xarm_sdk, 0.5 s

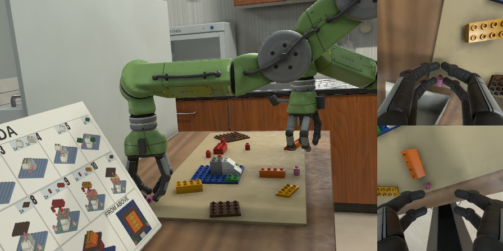R 316 -41 74, 0 0 -100, -21 -98 0, 51, tips 18 -34 133, 18 34 133, -18 34 133, -18 -34 133. L 632 235 39, 0 0 -100, -96 -27 0, 1, tips 19 9 145, 18 -8 144, -18 -14 147, -18 14 147. Base. Camera 234 1015 366, 35 -92 -20, -94 -34 -8
right.set_servo_cartesian([315.7, -40.6, 74.1, 180.0, 0.1, -12.3])
right.set_gripper_position(346)
right.move_thumb(18.4, -33.8, 132.9)
right.move_index(18.4, 33.5, 132.7)
right.move_middle(-18.4, 33.7, 133.2)
right.move_ring(-18.4, -33.6, 133.2)
left.set_servo_cartesian([632.2, 235.1, 39.4, 179.9, 0.1, -74.3])
left.set_gripper_position(5)
left.move_thumb(18.5, 8.5, 144.7)
left.move_index(18.4, -8.2, 144.2)
left.move_middle(-18.4, -13.6, 146.8)
left.move_ring(-18.4, 13.7, 146.9)
base.move(0.0, 0.0, 0.0)

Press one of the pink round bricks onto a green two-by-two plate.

right.set_servo_cartesian([315.3, -40.8, 74.2, 180.0, 0.1, -12.3])
right.set_gripper_position(347)
right.move_thumb(18.4, -33.7, 133.4)
right.move_index(18.4, 33.7, 132.6)
right.move_middle(-18.4, 33.8, 133.4)
right.move_ring(-18.4, -33.7, 133.4)
left.set_servo_cartesian([593.6, 221.1, 64.5, 179.9, 0.0, -114.0])
left.set_gripper_position(3)
left.move_thumb(18.5, 8.3, 144.7)
left.move_index(18.4, -8.6, 144.5)
left.move_middle(-18.4, -6.0, 144.5)
left.move_ring(-18.4, 6.5, 144.3)
base.move(-0.1, 0.1, 0.0)
